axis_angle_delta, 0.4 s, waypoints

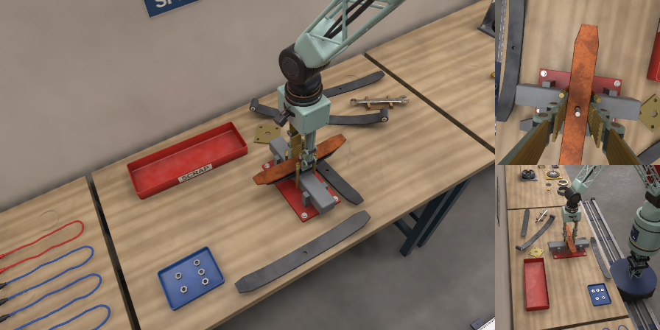R 751 153 142, -1 0 -100, 100 -1 -1, 44. Base. Camera 224 538 960, 57 -23 -79, -48 -87 -9

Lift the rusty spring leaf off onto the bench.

position: -0.1 -0.5 7.1; rotation: 0.38 -0.92 0.05 0.1; gripper: 3.5
base: 0.0 0.0 0.0
